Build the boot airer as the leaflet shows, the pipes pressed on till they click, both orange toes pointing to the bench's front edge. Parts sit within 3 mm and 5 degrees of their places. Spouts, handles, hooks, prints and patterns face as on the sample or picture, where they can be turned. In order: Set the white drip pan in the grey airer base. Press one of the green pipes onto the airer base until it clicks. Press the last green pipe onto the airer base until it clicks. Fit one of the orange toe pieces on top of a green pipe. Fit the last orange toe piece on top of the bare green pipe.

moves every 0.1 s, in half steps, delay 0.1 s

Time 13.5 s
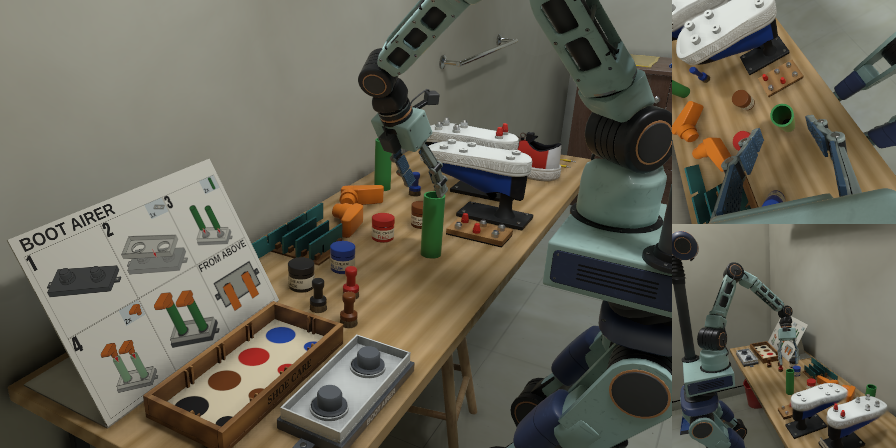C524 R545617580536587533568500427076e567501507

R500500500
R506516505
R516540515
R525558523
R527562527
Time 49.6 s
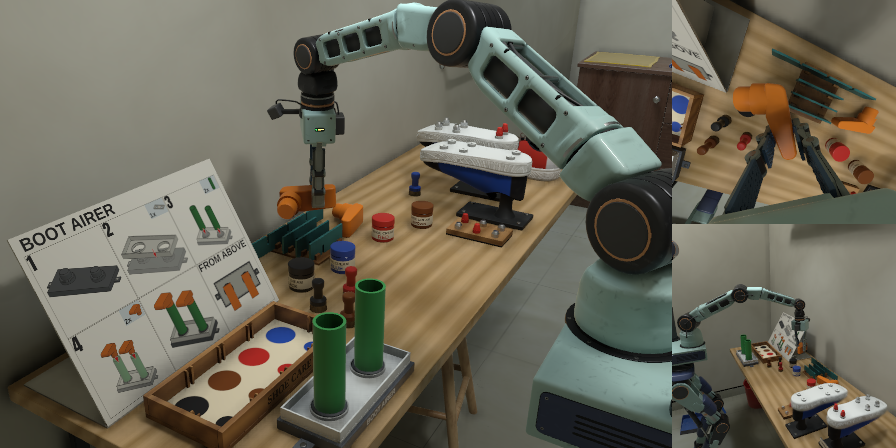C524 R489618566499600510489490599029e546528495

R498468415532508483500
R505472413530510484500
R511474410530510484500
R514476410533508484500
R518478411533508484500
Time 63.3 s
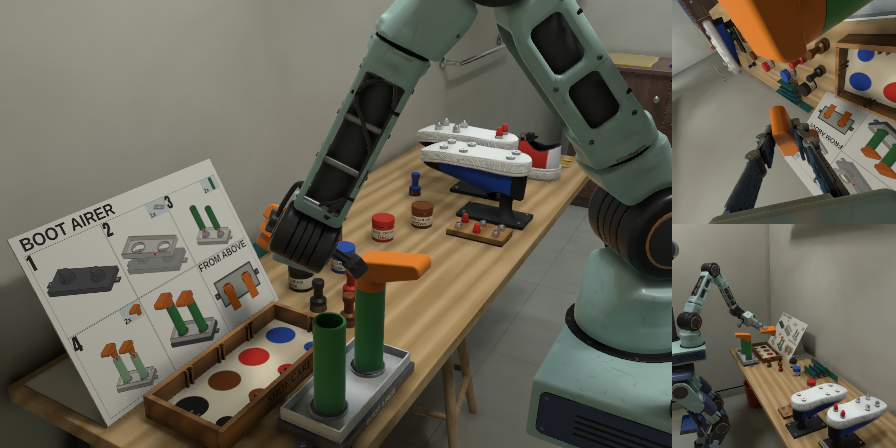C524 R487602488495537593470588463030e536501423

R533480395515486471500
R538480397515488471500
R544480400514488470500
R550482402514490470500
R553490408515490471500
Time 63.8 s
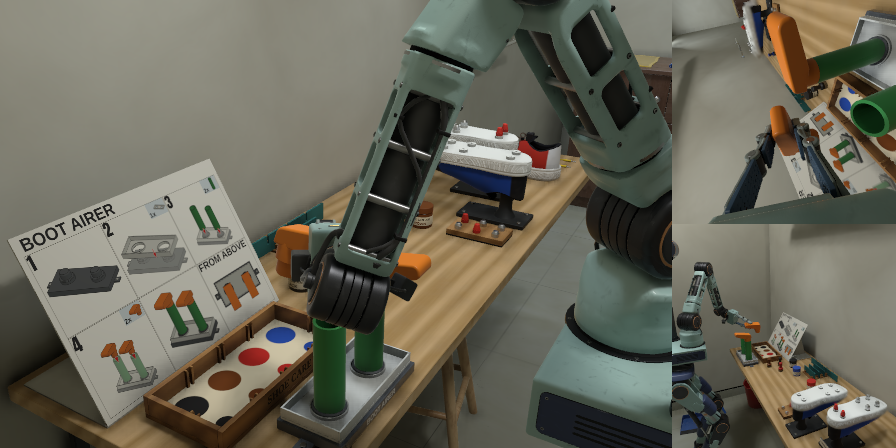C524 R496596460490526596501596474030e541500411

R548500417516492474500
R536514439510496480500
R523524462506498487500
R512520481
hold
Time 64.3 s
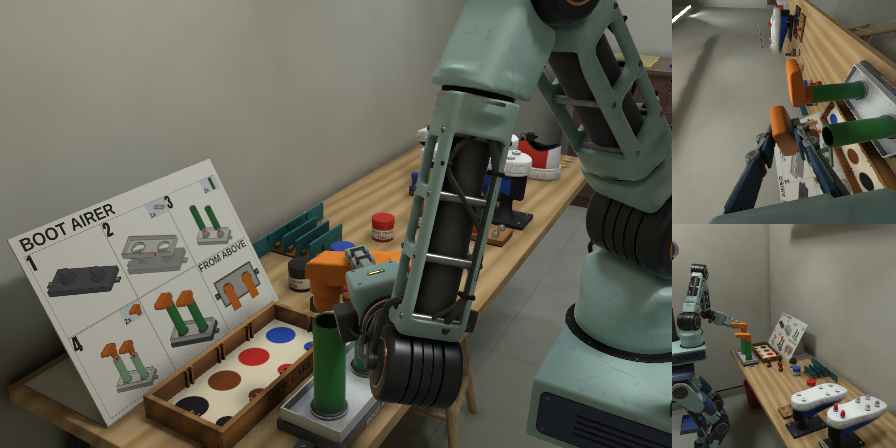C524 R507597441487518597522596485030e540504401

R500502500
hold
hold
hold
R500508500
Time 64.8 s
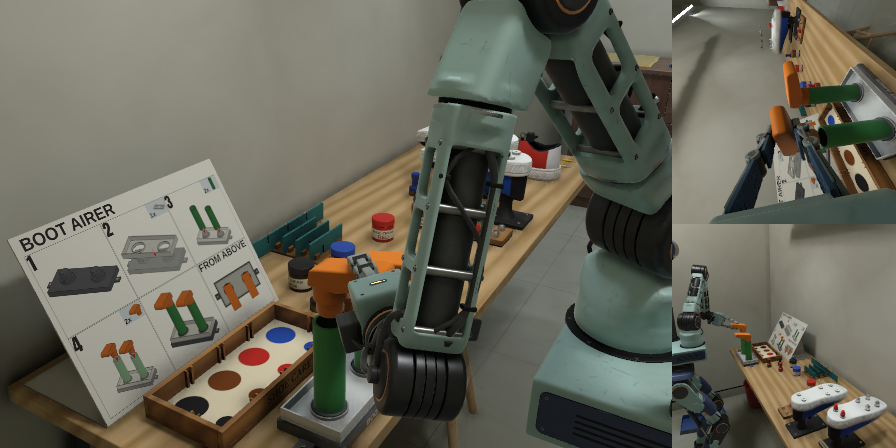C524 R508598440487518597523596485030e539505400

R500516500
R499516499
R499514499
R500518500
R500522500
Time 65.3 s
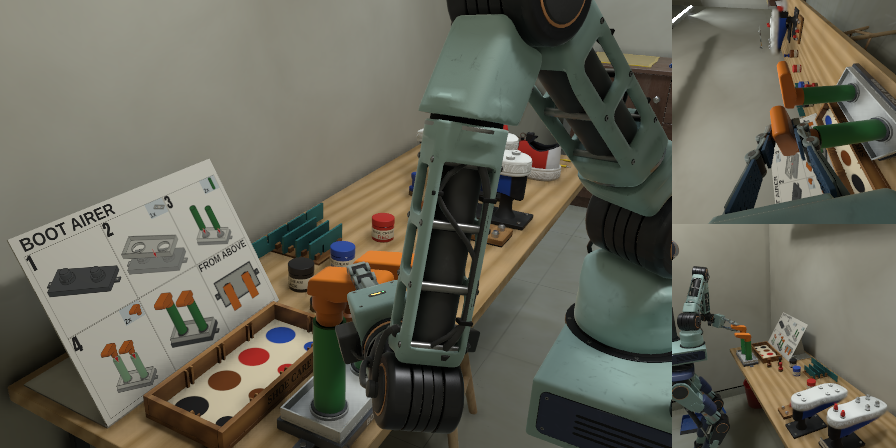C524 R508602440487518598523596485030e537508399

R500524500
R500528500
R499530501
R499528501
R500520503
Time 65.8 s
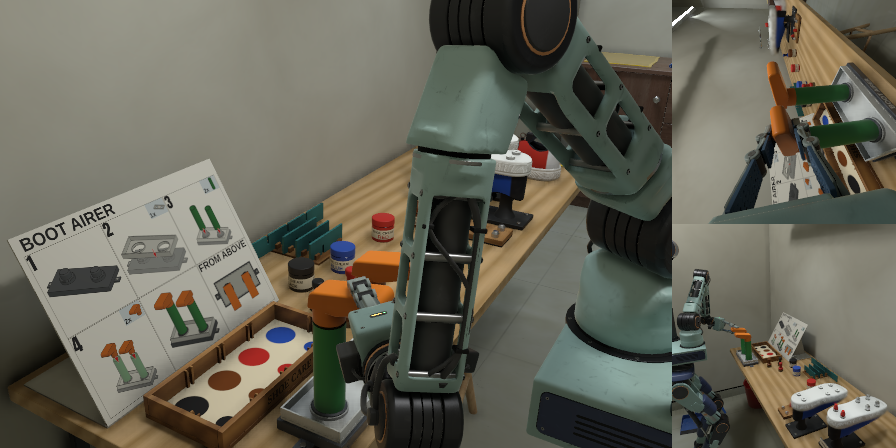C524 R508608440487516598521597487030e533512396

hold
hold
R499508501496500496520
R499504501
hold
R501496499
